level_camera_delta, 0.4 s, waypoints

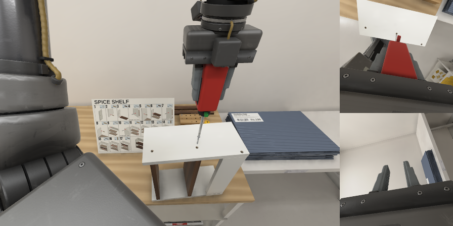R 604 376 -301, 73 0 69, 0 100 0, 32. L 80 169 249, 0 100 0, 100 0 5, 42. Base. Head 38 42. Camera 696, 0 67 74, 100 0 0

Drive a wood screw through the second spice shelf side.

R500500500 L502509499500500500490 B500500500
